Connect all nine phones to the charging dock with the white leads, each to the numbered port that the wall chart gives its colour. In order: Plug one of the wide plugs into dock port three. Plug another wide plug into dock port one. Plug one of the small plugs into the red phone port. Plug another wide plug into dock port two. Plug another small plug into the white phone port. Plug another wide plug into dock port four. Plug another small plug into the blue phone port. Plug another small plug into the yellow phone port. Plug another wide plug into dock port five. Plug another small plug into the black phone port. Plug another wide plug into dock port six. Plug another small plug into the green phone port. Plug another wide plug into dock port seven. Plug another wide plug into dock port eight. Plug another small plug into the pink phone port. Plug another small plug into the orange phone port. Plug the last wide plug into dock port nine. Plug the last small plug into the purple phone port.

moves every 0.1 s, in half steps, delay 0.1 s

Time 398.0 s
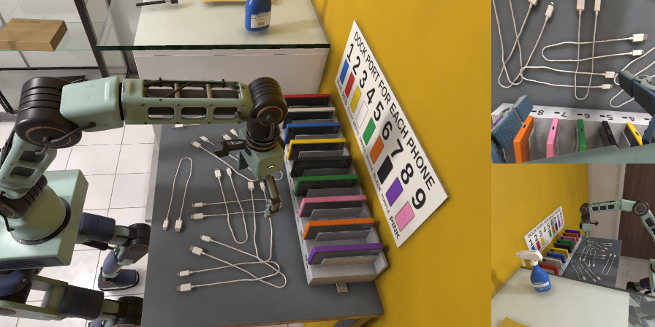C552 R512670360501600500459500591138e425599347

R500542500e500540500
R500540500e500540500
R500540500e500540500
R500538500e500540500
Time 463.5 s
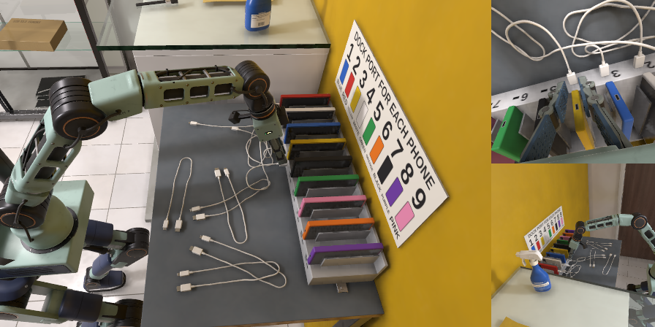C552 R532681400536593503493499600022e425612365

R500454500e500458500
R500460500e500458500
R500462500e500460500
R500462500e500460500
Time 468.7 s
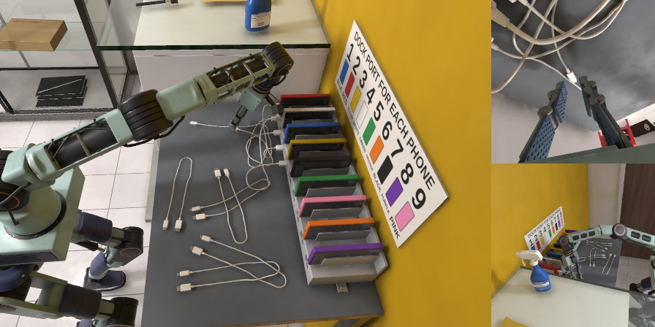C552 R500691440466593516457500410025e451628378

R501516502
R500508500
hold
R500500500
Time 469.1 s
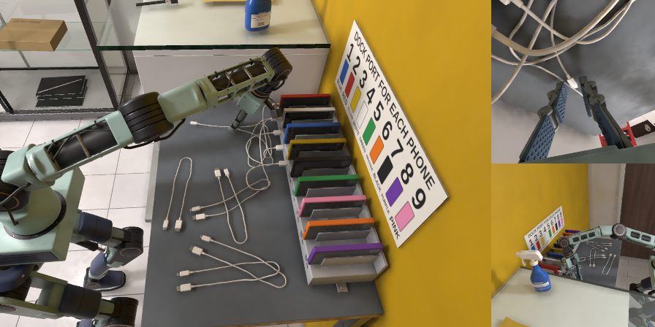C552 R500694440467593517457501410025e452628377

hold
R500500500500500500475
hold
hold
hold
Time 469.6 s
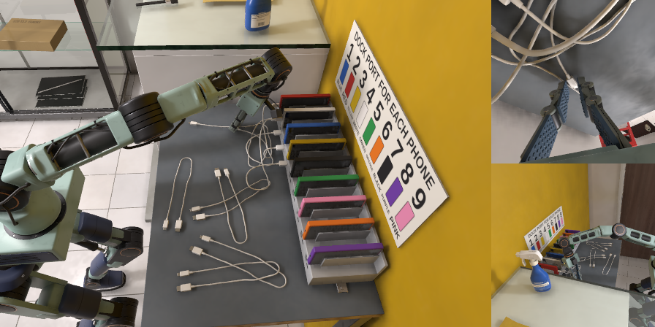C552 R500694440467593517457501410013e452628377

hold
hold
hold
hold
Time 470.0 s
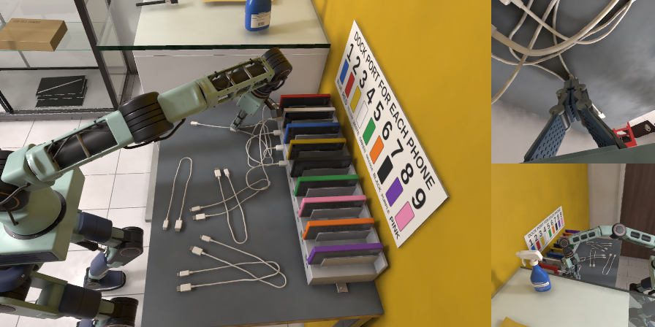C552 R500694440467593517457501410000e452628377

hold
hold
hold
R500500500500500500523
hold
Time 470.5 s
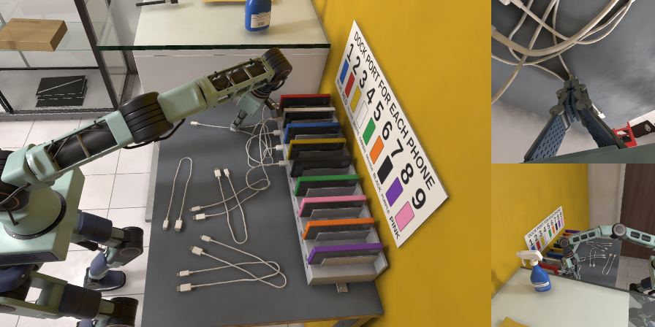C552 R500694440467593517457501410000e452628377

hold
hold
hold
hold
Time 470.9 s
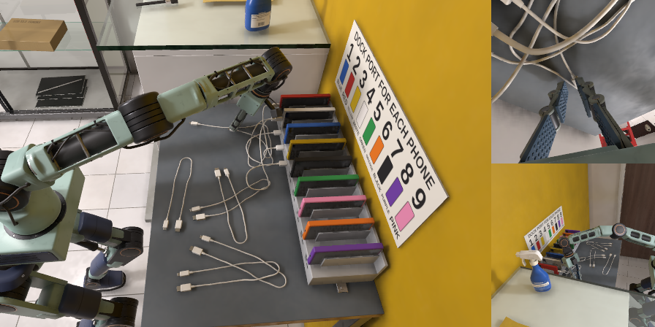C552 R500693440467593517457501410022e452628377

hold
hold
R500498500
R500492500
R497486497500496500500
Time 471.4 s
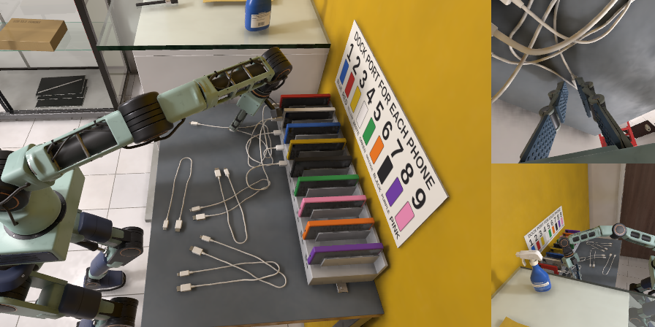C552 R500693440467593517457501410022e452628377

R496484495500492500500
R497488493500488500500
R497494493500488500500
hold
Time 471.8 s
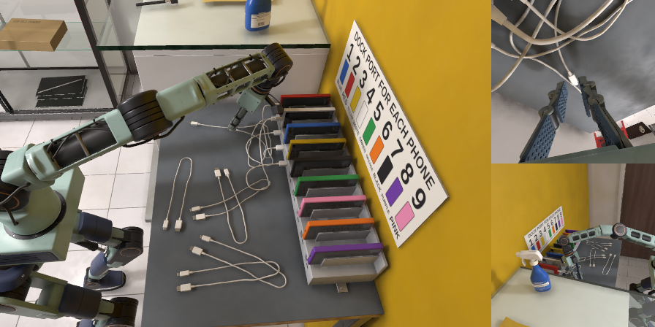C552 R499690438466593515462501408023e451627378

R500498500500498500500
R500500500
hold
R500500500
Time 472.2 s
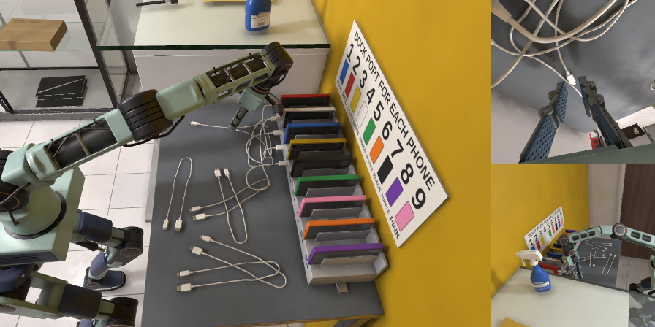C552 R499690438466593514465501406023e451627378

hold
R498504504500496500500
R497510505500492500500
R497516505
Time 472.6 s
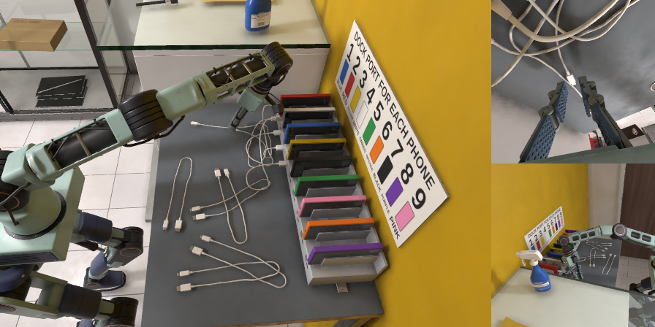C552 R499691438465593513466501406023e451628378

R497516503500498500500
R498514501500498500500
R500510500
R500506500
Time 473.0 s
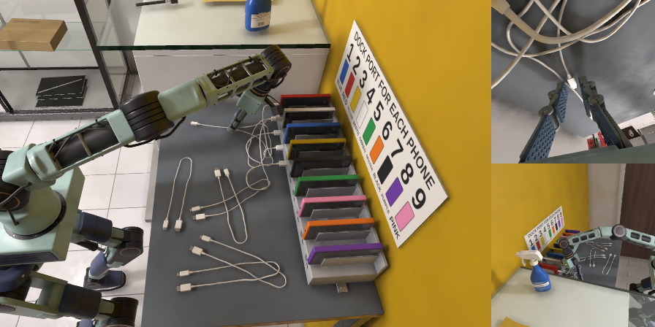C552 R498694439465593512469501405023e451629379

R500502500
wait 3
R500502500500500500477
hold
hold
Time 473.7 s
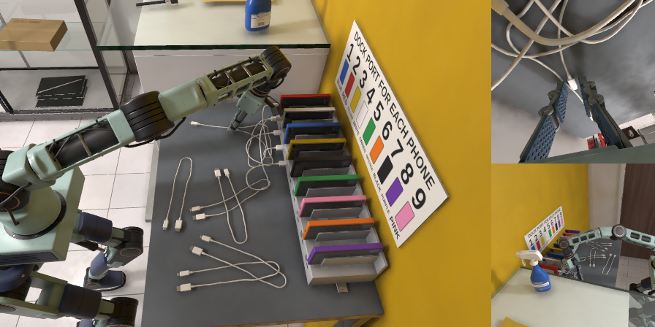C552 R498694439465593512469501405023e452629379

hold
hold
hold
hold
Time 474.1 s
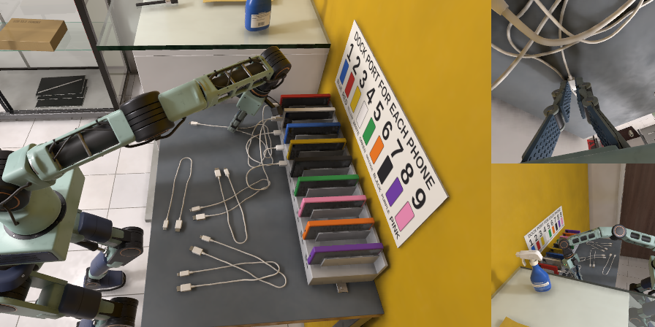C552 R498694439465593512469501405011e452629379

hold
R502494499
R504484499
R509470498
R510460497
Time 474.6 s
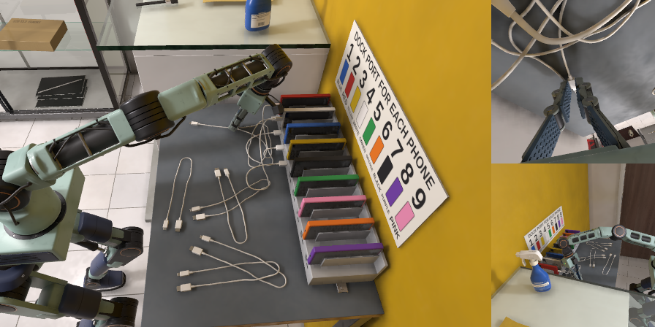C552 R499692439465593512469501405011e451629379

R512454496498502501500
R509454495498504501500
R499462493497516503500
R488472489494528502500
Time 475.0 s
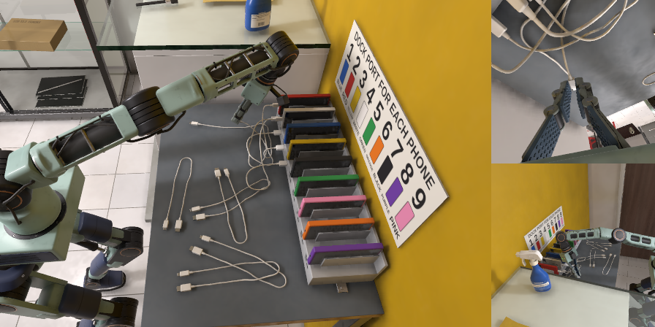C552 R501682438465593513466500406011e450632386

R479480486494540502500
R472486484494550505500
R474486477491556508500
R480486472490554510500
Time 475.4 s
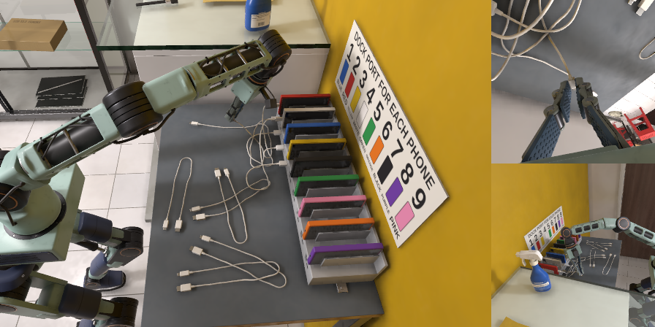C552 R496678434467593519437494422011e448618372

R488488469490554513500
R496488467491554515500
R505490468491552518500
R512490470491552520500
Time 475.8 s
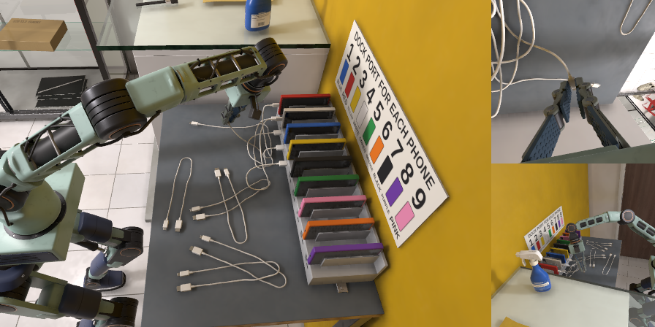C552 R494675428468591526413482455011e444609362

R520492471492550522500
R524496476495548522500
R526498479497550525500
R529500479500548526500
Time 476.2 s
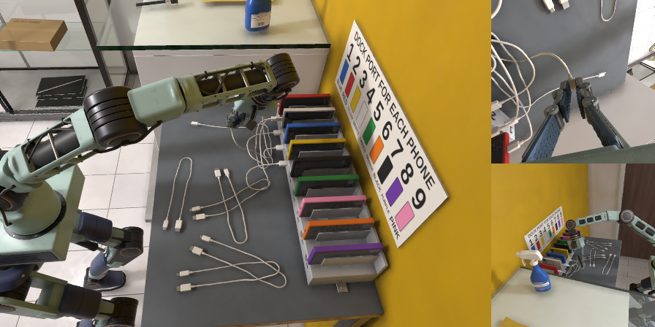C552 R498674422464587533407467488011e445610359

R531500481501546527500
R529502482504548527500
R527502483507548528500
R527502483511548530500
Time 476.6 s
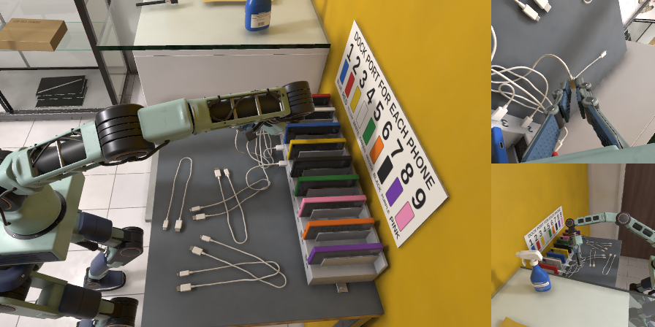C552 R505674417462578550420445524011e448616354

R529504485515546529500e506520447
R529504485517544527500e499516442
R526502484519544526500
R524504486521544526500
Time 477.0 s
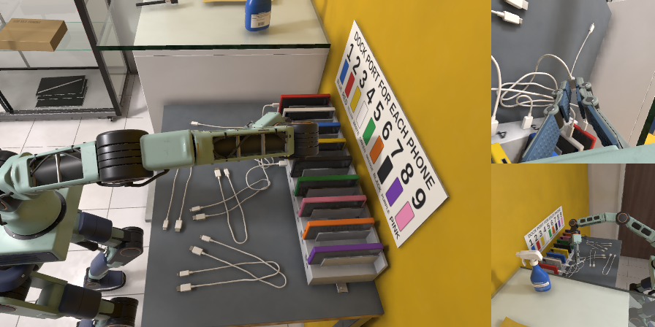C552 R511675414468563571446426540011e450620344

R524506486524544524500
R523506487528544521500
R522504490529542520500
R521506491531542519500
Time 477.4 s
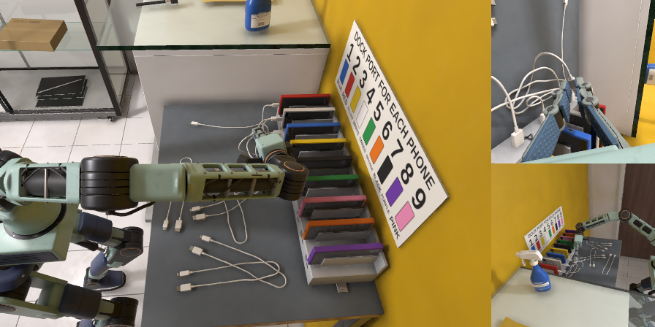C552 R517676411485542589474411538011e447621330

R519506492534542516500
R519506492536542512500
R519508492536540510500
R521506494533536506500
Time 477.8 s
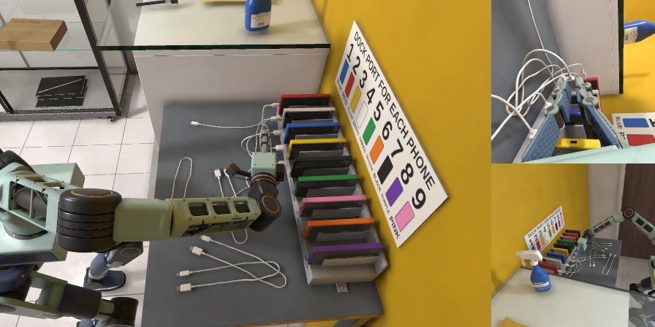C552 R521677409511517598495402518011e441624314

R524504498527528504500
R526504500518518503500
R522502502508508501500
R517500502
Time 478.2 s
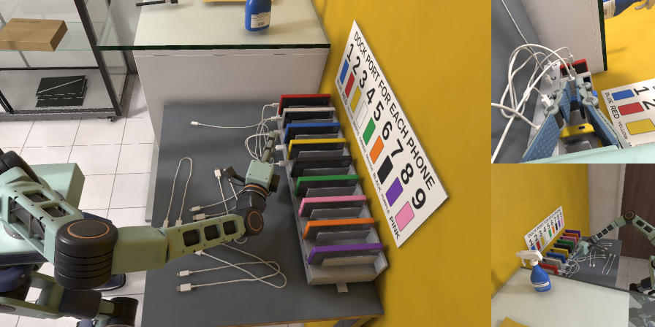C552 R527678409528501596501400500011e439635304

hold
hold
R500500500
hold
hold
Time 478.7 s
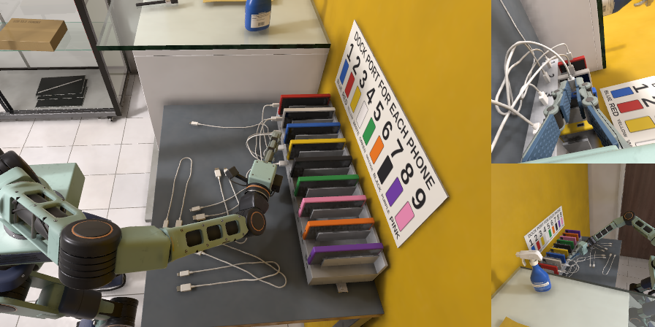C552 R528678409529500596500400500011e440636305

R506502501500500503500
R511502501
R518500501500502503500
R521500501
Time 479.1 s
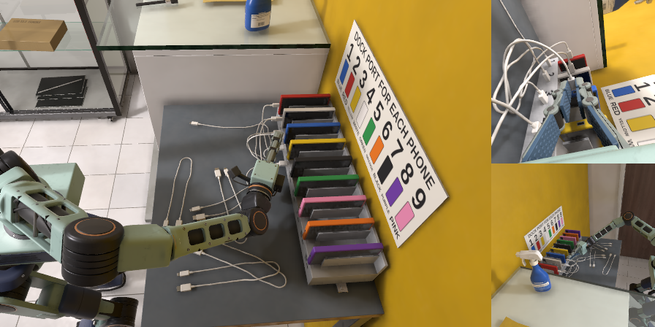C552 R530678409529501596502400500011e441636306

R522500502
R524502501
R520502499
hold
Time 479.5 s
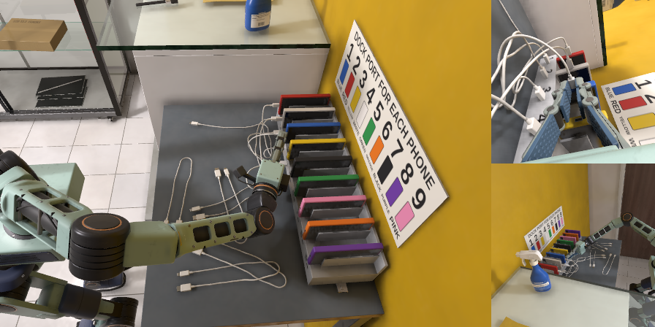C552 R532678410527501596502400500011e443637309

R507500499
R504500499
R502500499
hold
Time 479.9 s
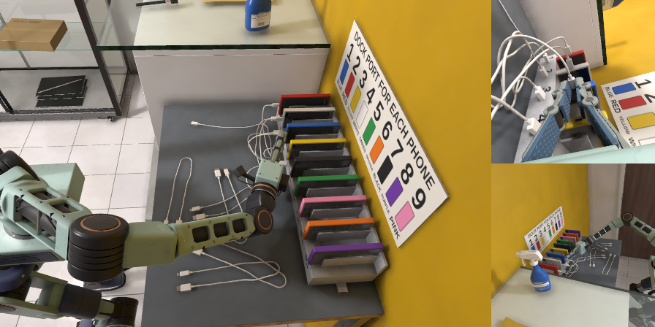C552 R532678410529501596502400500011e443637308

hold
R503500497500500500514
hold
hold
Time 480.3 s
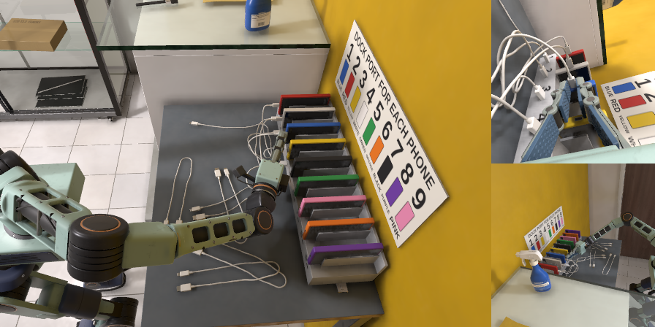C552 R533678409529501596502400500014e443637308

hold
hold
hold
R498500491500500500497
R493500482
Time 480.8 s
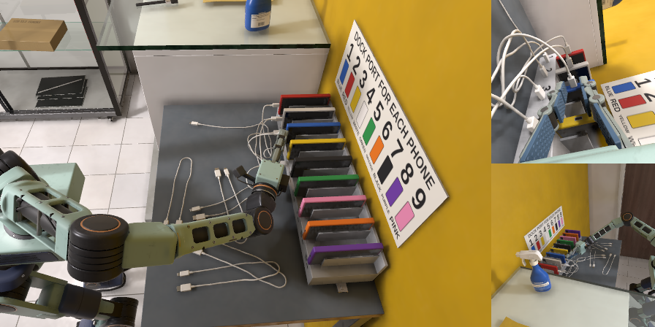C552 R533678409529501596502400500025e443637308

R486494473496494501500
R477486472492484499500
R469476481483472495500
R463470496479462494500
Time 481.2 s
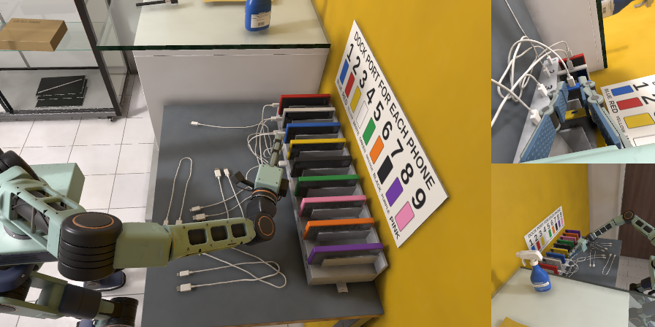C552 R529676403522505597502400505022e441633307

R461462506477456493500
R459462510477452490500
R457462514476450486500
R456468515477452485500
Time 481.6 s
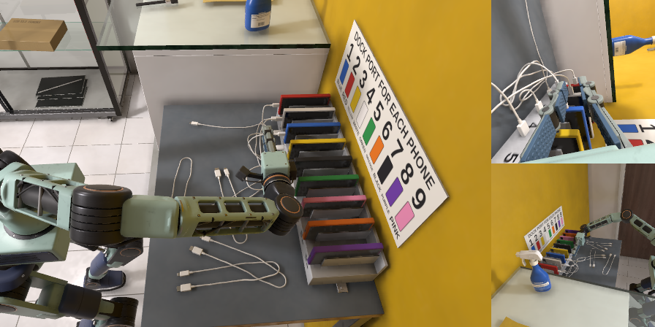C552 R520668404490522597490403521022e444626318

R451476516479452484500
R450486517481450479500
R447492520482450478500
R442496521485450479500
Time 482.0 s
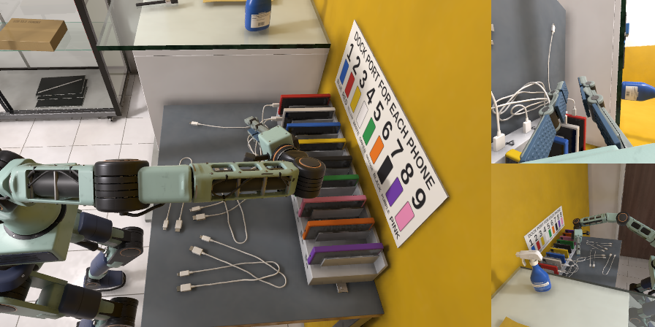C552 R510664408462541583467410529022e450626332

R442496521488450476500
R444498522490452475500
R441498522493452475500
R441500522496450475500
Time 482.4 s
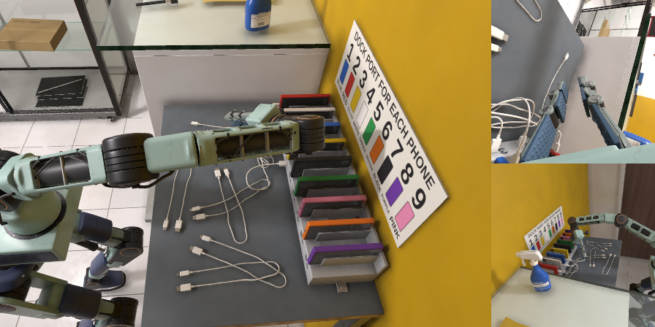C552 R499663412446554564445419522022e451623345

R442500524497452474500
R444498522500454474500
R440498525501452473500
R443502528504452473500
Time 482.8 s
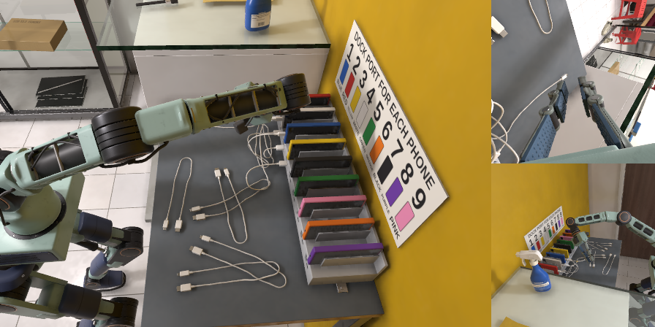C552 R484663417438569539425435496022e448616353

R444504530507452474500
R449504529510452477500
R451510535512452477500
R459518538514454479500
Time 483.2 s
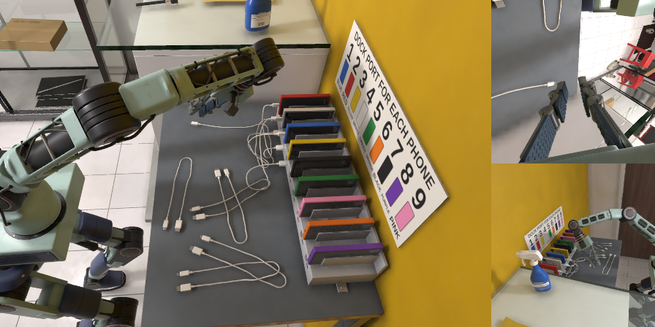C552 R472664424442579521421451463022e442607357

R469528541516454479500
R478536543518452481500
R490538542520454484500
R501542540521454485500
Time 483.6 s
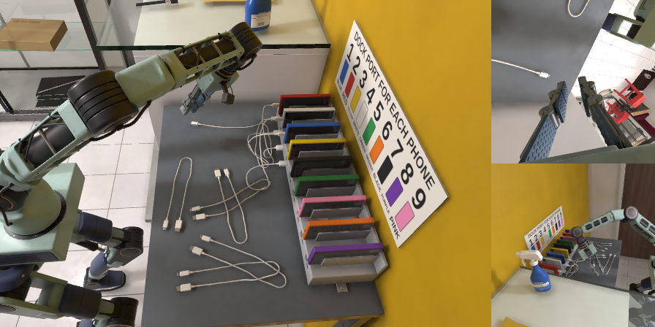C552 R465671433449585511435470431022e440605362

R508544535523454487500
R512546534524454488500
R515544531524456491500
R515540529522460492500e524540514
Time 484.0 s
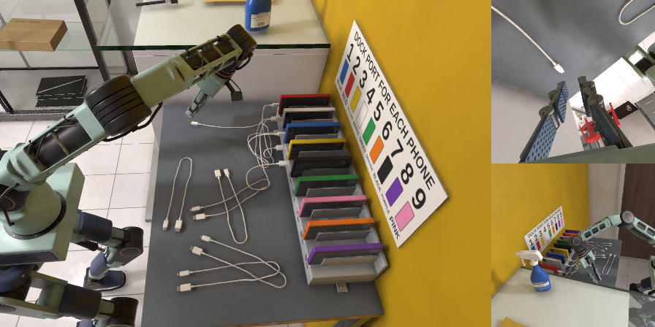C552 R467681441453588508462489408022e444611367

R511530520516472495500
R507520512510482497500
R504510505506490498500
R501502502
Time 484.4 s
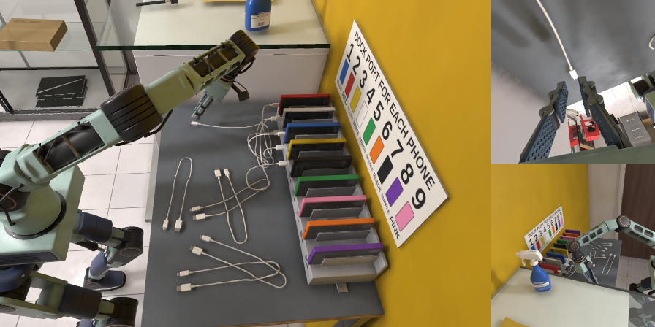C552 R470686445454589508481500402022e448618370

hold
hold
R496512498500498500500
R493526495501496502500
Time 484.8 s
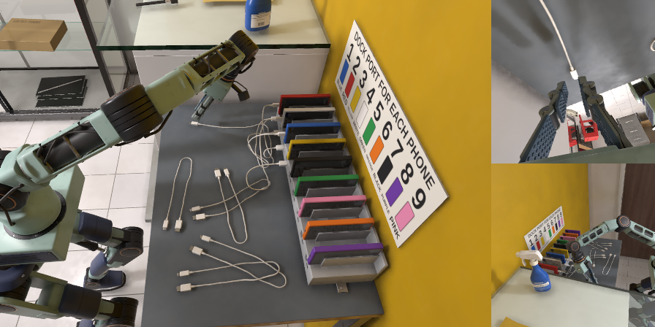C552 R470687445455589509482500402022e448618369

R492532496501496502500
R495528497500496500500
R496522498
R497516500
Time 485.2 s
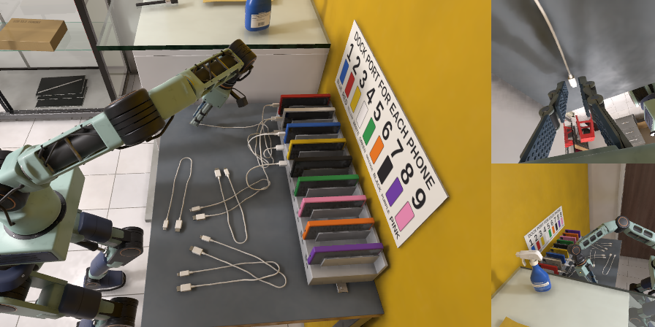C552 R468693444454588508485501401022e449619369

R500508500
hold
hold
hold
R503500500500506500500
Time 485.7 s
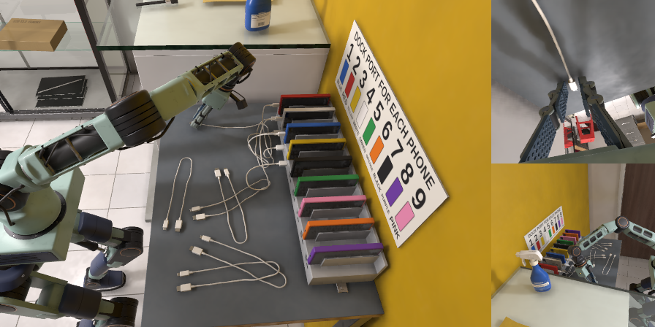C552 R468695444454588508485501401022e450620368

R506500498500510500500
R506500498500508500500
hold
hold
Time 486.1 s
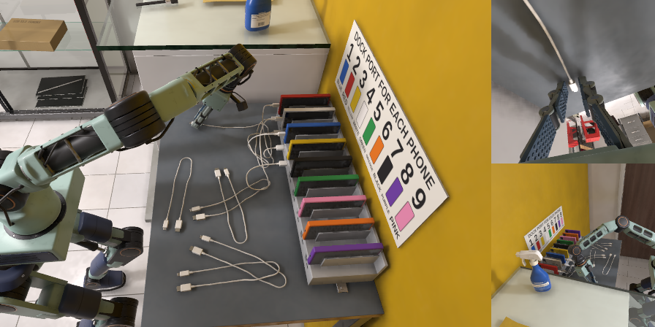C552 R469695444454588510480501402022e450620367

hold
R499500498500500500478
hold
hold
hold
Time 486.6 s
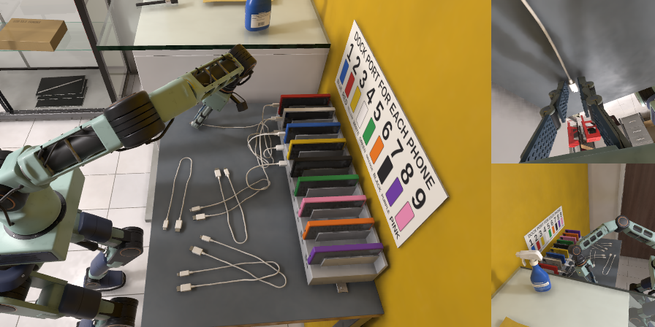C552 R469695444454588510480501402016e450620367

hold
hold
hold
hold
R500492500
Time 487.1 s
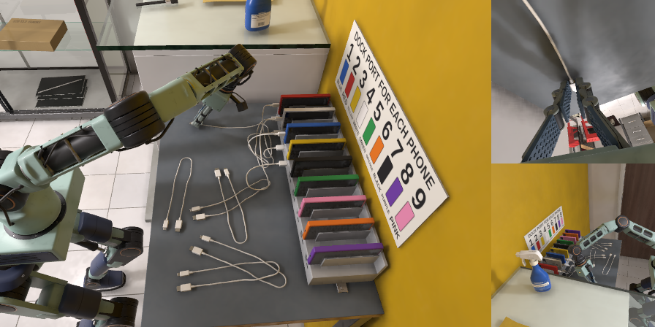C552 R469695444454588510480501402011e450619367

R502484499498502501500
R508476494498512501500
R517474486496524501500
R524476476494536502500
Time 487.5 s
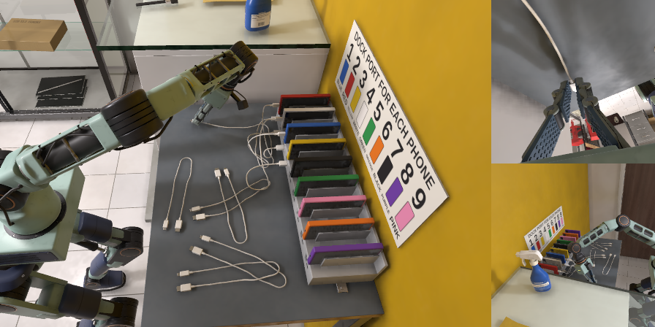C552 R470691443455588512474499404011e449618366

R532480469494548505500
R535484467492552506500
R538484467491554508500
R535486470489552509500
